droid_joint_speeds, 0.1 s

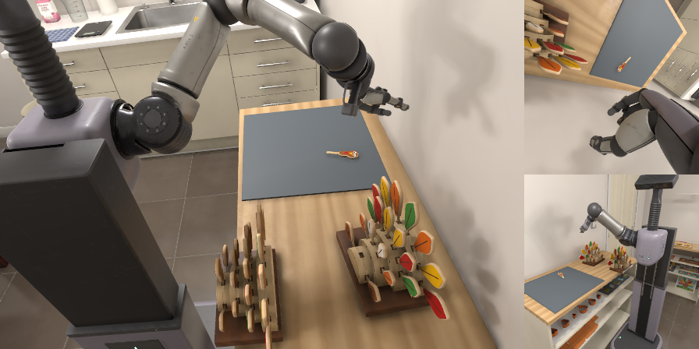R joints 131 27 -120 113 -86 85 -27, 50 -609 333, -9 -88 -47, 71 27 -65, 26, tips 13 13 104, 13 66 105, 6 37 62, -9 34 55. Torso joints 826. Base. Camera -519 -384 712, 74 5 -67, -3 -99 -11

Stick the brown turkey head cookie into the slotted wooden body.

[-0.07, 0.05, 0.16, -0.09, -0.11, -0.03, 0.59, 0.66, 0.000, 0.000, 0.000, 0.000, 0.000, 0.000, 0.000, 0.000, 0.000, 0.000, 0.000, 0.000, 0.000, 0.000, 0.000, 0.00]
